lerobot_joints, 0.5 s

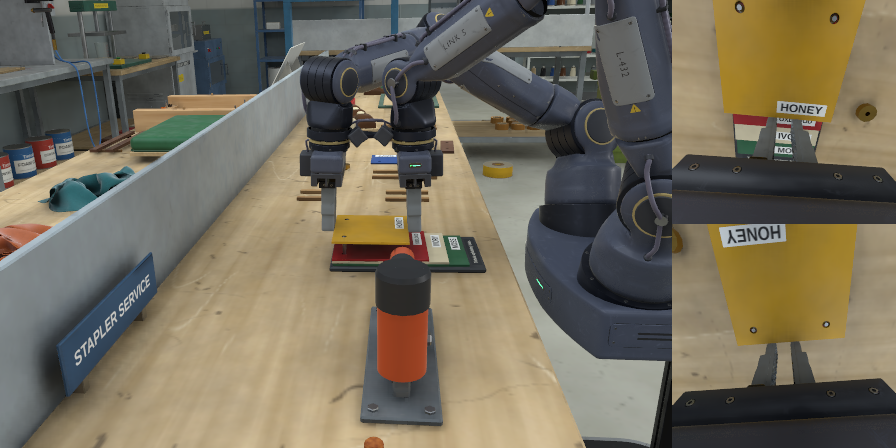R joints -18 64 40 60 -52 83 -125, 529 96 57, 3 0 -100, -3 100 0, 16. L joints -21 25 3 109 -22 59 41, 392 93 56, -3 0 -100, 4 -100 0, 17. Torso joints 442. Base. Camera 415 1030 388, 10 -94 -34, -99 -10 -2
{"right_j1.pos": -17.5, "right_j2.pos": 64.2, "right_j3.pos": 39.7, "right_j4.pos": 59.8, "right_j5.pos": -51.7, "right_j6.pos": 83.1, "right_j7.pos": -124.6, "right_grip.pos": 14, "left_j1.pos": -21.4, "left_j2.pos": 25.1, "left_j3.pos": 3.3, "left_j4.pos": 108.7, "left_j5.pos": -22.4, "left_j6.pos": 58.7, "left_j7.pos": 40.8, "left_grip.pos": 15, "t1.pos": 441.9, "forward.pos": 0.0, "left.pos": 0.0, "turn_left.pos": 0.0}

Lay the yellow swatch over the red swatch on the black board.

{"right_j1.pos": -16.8, "right_j2.pos": 65.7, "right_j3.pos": 39.7, "right_j4.pos": 61.4, "right_j5.pos": -51.7, "right_j6.pos": 82.1, "right_j7.pos": -124.0, "right_grip.pos": 14, "left_j1.pos": -21.2, "left_j2.pos": 26.9, "left_j3.pos": 2.3, "left_j4.pos": 109.8, "left_j5.pos": -24.3, "left_j6.pos": 54.2, "left_j7.pos": 42.1, "left_grip.pos": 15, "t1.pos": 442.3, "forward.pos": 0.0, "left.pos": 0.2, "turn_left.pos": 0.0}
